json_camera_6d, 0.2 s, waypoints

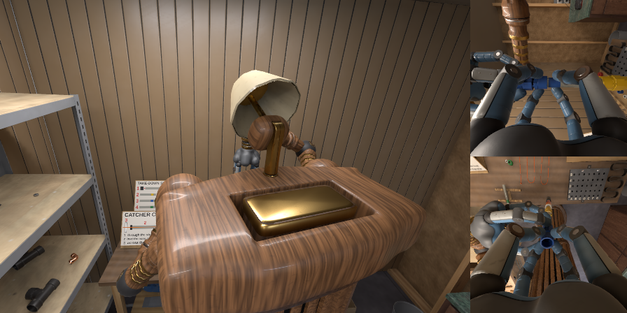R 48 124 1078, -5 92 39, 75 29 -59, 23, tips 0 -23 179, 19 0 179, -1 19 178, -23 0 179. L 36 183 1103, 100 2 8, 1 93 -38, 33, tips 0 24 178, 29 1 178, -1 -29 178, -24 -2 178. Base. Camera 1127, 5 -92 -39
{"right": {"position": [0.048, 0.124, 1.078], "rotation": [0.656, -0.259, 0.709, 0.753, 0.293, -0.590], "gripper": 0.023, "thumb": [0.000, -0.023, 0.179], "index": [0.019, 0.000, 0.179], "middle": [-0.001, 0.019, 0.178], "ring": [-0.023, 0.000, 0.179]}, "left": {"position": [0.036, 0.183, 1.103], "rotation": [0.082, -0.379, -0.922, 0.014, 0.925, -0.379], "gripper": 0.033, "thumb": [0.000, 0.024, 0.178], "index": [0.029, 0.001, 0.178], "middle": [-0.001, -0.029, 0.178], "ring": [-0.024, -0.002, 0.178]}, "base": [0.000, 0.000, 0.000]}

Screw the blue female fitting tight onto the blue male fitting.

{"right": {"position": [0.048, 0.124, 1.078], "rotation": [0.865, -0.149, 0.479, 0.498, 0.361, -0.788], "gripper": 0.009, "thumb": [0.000, -0.013, 0.174], "index": [0.003, 0.000, 0.170], "middle": [0.000, 0.006, 0.171], "ring": [-0.008, 0.000, 0.171]}, "left": {"position": [0.036, 0.184, 1.103], "rotation": [0.087, -0.375, -0.923, 0.015, 0.927, -0.376], "gripper": 0.018, "thumb": [-0.002, 0.016, 0.174], "index": [0.020, -0.008, 0.173], "middle": [0.006, -0.015, 0.172], "ring": [-0.012, 0.008, 0.171]}, "base": [0.000, 0.000, 0.001]}
